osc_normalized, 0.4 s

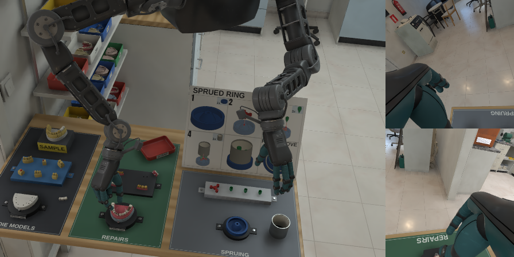R 331 -506 1004, 30 14 -94, 41 -91 0, 11, tips 15 29 125, 15 65 126, 6 44 75, -10 40 66. L 561 -128 1164, -1 -5 -100, -99 11 0, 96, tips 15 12 123, 21 -106 124, 4 -106 125, -13 -107 122. Camera 1199 -797 2053, -65 41 -63, 49 87 6

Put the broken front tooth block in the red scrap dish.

[-0.013, 0.000, -0.053, 0.000, 0.000, 0.000, 1.00, 0.006, 0.042, -0.009, 0.008, -0.040, -0.008, 0.000, 0.001, -0.007, 0.006, 0.000, 0.004, 0.000, 0.000, 0.000, 0.000, 0.000, 0.000, -1.00, 0.000, 0.000, 0.000, 0.000, 0.000, 0.000, 0.000, 0.000, 0.000, 0.000, 0.000, 0.000]
